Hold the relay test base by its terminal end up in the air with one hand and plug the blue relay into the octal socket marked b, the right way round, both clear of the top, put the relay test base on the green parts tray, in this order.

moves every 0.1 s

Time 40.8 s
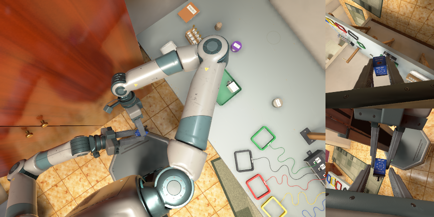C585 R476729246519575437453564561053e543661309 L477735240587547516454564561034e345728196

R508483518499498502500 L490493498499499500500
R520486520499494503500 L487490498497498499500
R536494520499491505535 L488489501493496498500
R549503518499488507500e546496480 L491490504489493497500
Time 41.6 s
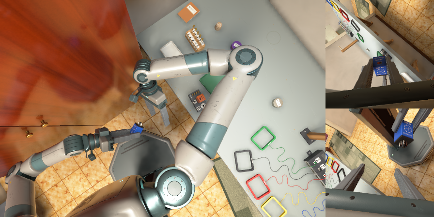C585 R500728259521576438433557547088e568657298 L472730243587546518451579537034e344728193

R546511520498483510500 L501492511481487494500
R542511520498483510500 L501493511481487494500
R537511521498482510500 L502493510481487494500
R533511522499481511500 L502493510481487494500
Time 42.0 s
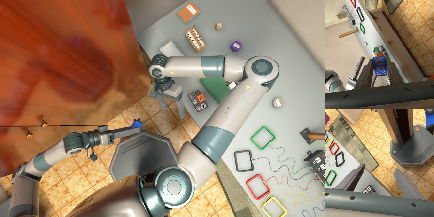C585 R515732266524577440418549531088e579657290 L473727248587544521453588511034e348731192

R529511523498481511500 L501493510481487494500
R525511523498481511500 L501493511481487494500
R522511524498480511500 L501493511481487494500
R520510524498480512500 L501492511481487494500
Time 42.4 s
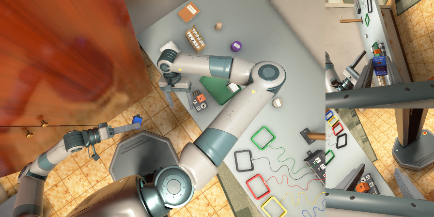C585 R524736274526578444408538510088e583657286 L474725251587543524459590484034e353735192

R520511525498480512500e505497496 L501493511481487494500
R520510524498480512500 L501492511481487494500
R520510524498480512500 L502493511481487494500
R520510525498480512500 L501493510481487494500
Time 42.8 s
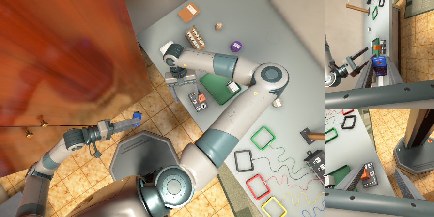C585 R531740283527581447404523487088e585656284 L474723256586543527470586458034e359738192

R519511525498480512500 L501493511481487494500
R519511525498480512500 L501493511481487494500
R518510523498481512500 L501493510482488495500
R517509521499483511500 L501494509483489495500
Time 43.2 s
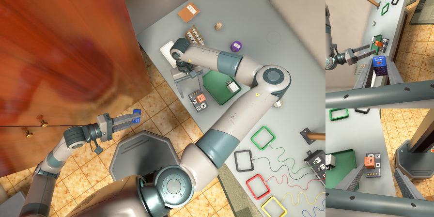C585 R538744292527583451407509464088e587657283 L475721260585544530484575436034e365740193

R513507516499487509500 L501494507487491496500
R509504511500490506500 L500496504490494497500
R505502506500494503500 L500497502494496498500
R502500503
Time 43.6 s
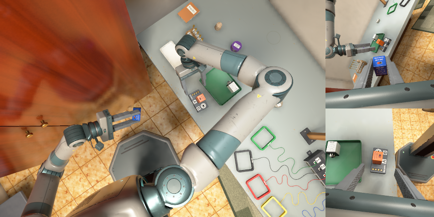C585 R542746297526585453412500452088e588657282 L475720262584545531492566425034e369741195

hold
hold
hold
R500503497
R501508496
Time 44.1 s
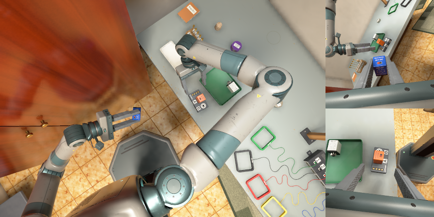C585 R542747297526585454413500451088e588657282 L475720262584545531493565425034e369741195

R502519493
R503529491
R505538489
R505541488
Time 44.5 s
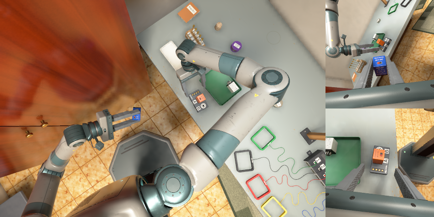C585 R543755295526584453413500451088e587659282 L475720262584545531493565425034e369741195

R505538489501500501500e495511503
R504532491e495509503
R503523493e496505503
R501515495
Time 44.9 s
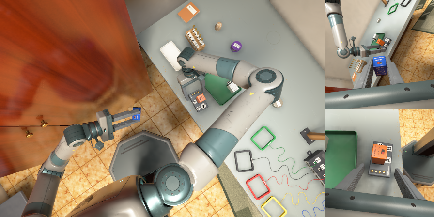C585 R545767292526585453413500451088e585663283 L475720262584545531493566425034e369741195

hold
hold
hold
R500499499500500500460
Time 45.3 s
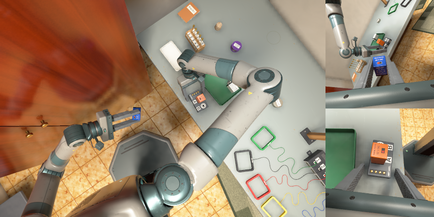C585 R545769291525585454413500451088e585663283 L475720262584545531493565425034e369741195

R500499499500500500460
R500499499500500500460
R500499499500500500490
R500499499500500500490
R500499499500500500490
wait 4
R499495498
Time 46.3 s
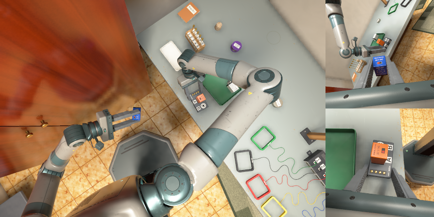C585 R545769291525585454413500451065e585663283 L475720262584545531493565425034e369741195

R499490498 L500499500499499500500
R498482498500501500500 L500499500498499499500
R497475498500503499500 L501498501496498499500
R493471498500507499500 L501498502495497498500
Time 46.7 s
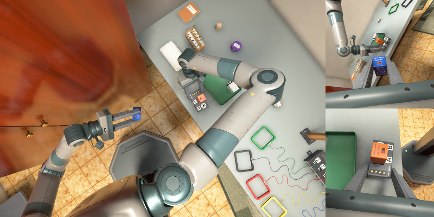C585 R544765291525585454412500452065e587661282 L475720263584545531494564423034e370741195

R489472497499511499500 L502498503494495498500
R483477496499516500500 L503498505492494498500
R479482495499520500500 L504498506491494497500
R477486495499522499500 L504498507490493497500
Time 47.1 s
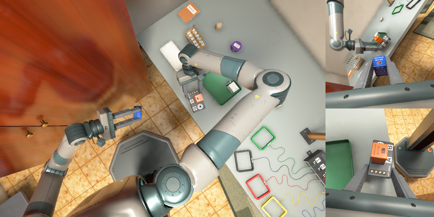C585 R540757290517585450405500467065e589659280 L476720265583546532501557418034e373742196

R477488494499523499500 L503499507489493497500
R476488495499524499500 L503498506489492497500
R476488495499524500500 L503498506489493497500
R476488495499524500500 L504498506490493497500
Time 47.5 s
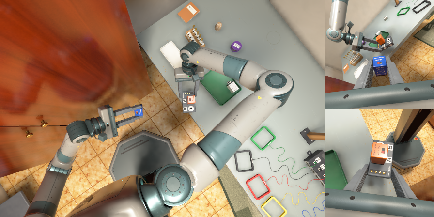C585 R532754289504584446400501495065e590658279 L477719267582547533510545411034e378742197

R476488496499523500500 L504498507490493497500
R476487496499523499500 L504498507489492497500
R476487496499523499500 L503498507489492497500
R475488496499524499500 L503498506489492497500
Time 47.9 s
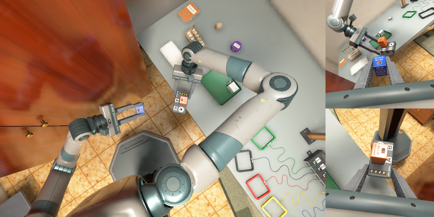C585 R524750288490584447402502522065e592657277 L479719270581548534519533408034e383743199

R476488497499524500500 L503498507489493497500
R476488497499524500500 L504498506489493497500
R477488497499523500500 L504498506489493497500
R476488497499523500500 L504498506490493497500
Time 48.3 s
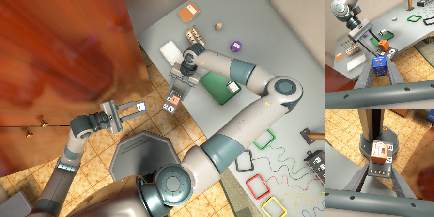C585 R516747287476584451412503548065e595656274 L480719273580550534528520406034e388743201

R476487497499523500500 L504498507490493497500
R476487497500524500500 L503498507490492497500
R477488498500524500500 L504498506490493497500e519500503
R477488498499524500500 L503499505490493497500
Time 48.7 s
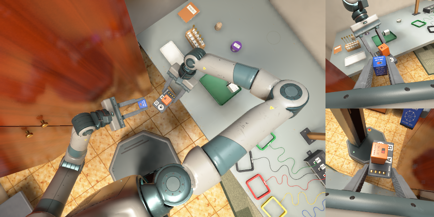C585 R508743287464584460429503571065e598654270 L482719276578551535536507407034e393743202

R478488498499523500500 L503498504491494497500
R479489498499521500500 L502498504493495498500
R482490498500518500500 L501498503495496498500
R486492498500514500500
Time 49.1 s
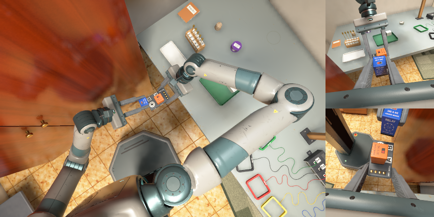C585 R501740287455584470450504586065e600653267 L483718277578552535542497409034e397743203

R491494498500509500500 L501499500498499499500
R495496499
R498497499499502501500 L500499499
R499498499
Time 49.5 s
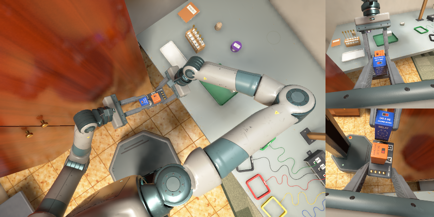C585 R499739287453584473457504590065e600652266 L483718278578552534543495410034e398743203

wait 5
R499498498
hold
hold
hold
L501500499
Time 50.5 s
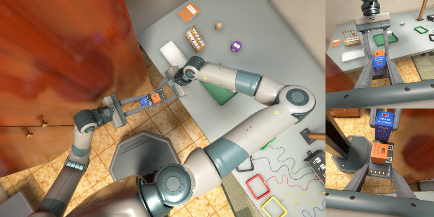C585 R499739286453584473457505590065e600652266 L483719278578552534543495410034e398743203

L502500500
L505502500499499500500
L506503501
L507504501
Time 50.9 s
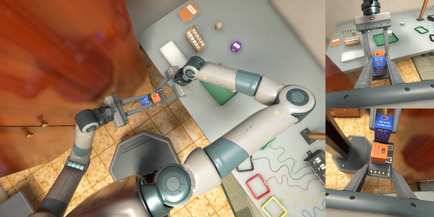C585 R499739286453584473457505590065e600652266 L484719278578553534544495410034e399743203

L507504501
L505503501
L503503500500499500500
L501503500
